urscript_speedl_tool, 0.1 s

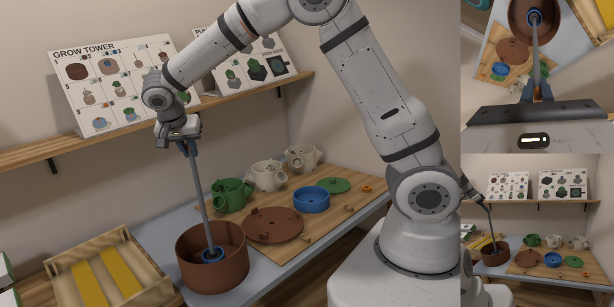R -157 291 815, 8 87 49, -99 0 16, 15. Camera 698, -6 36 93, 99 16 0

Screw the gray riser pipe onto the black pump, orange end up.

speedl(in_tool([0.000, -0.001, 0.000, -0.04, -0.01, -0.05]), a=5)
rq_move(182)
